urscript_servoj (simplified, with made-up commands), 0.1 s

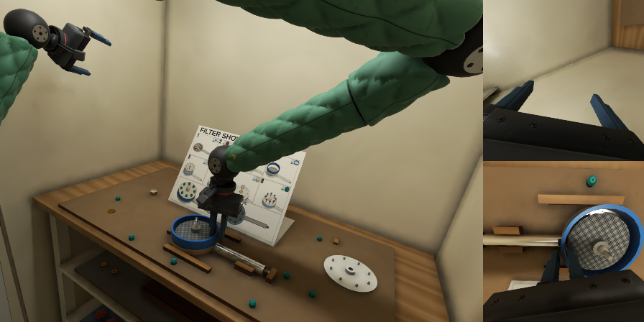R joints 61 87 -110 127 -127 54 -110, 386 -489 59, 0 0 -100, 29 96 0, 16. L joints 13 -5 -29 136 -11 -73 65, 665 -44 473, 93 -31 -22, 0 58 -82, 110. Torso joints 924. Base. Camera -244 -488 486, 95 -6 -32, -2 -99 12
right: servoj([1.0667, 1.5120, -1.9257, 2.2241, -2.2113, 0.9484, -1.9206])
right: rq_move(218)
left: servoj([0.2338, -0.0848, -0.5057, 2.3690, -0.1870, -1.2726, 1.1319])
left: rq_move(0)
set_torso([0.924])
set_base([0.000, 0.000, 0.0000])

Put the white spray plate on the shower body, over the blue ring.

right: servoj([1.0697, 1.5202, -1.9215, 2.2300, -2.2054, 0.9528, -1.9274])
set_base([0.000, 0.000, -0.0001])
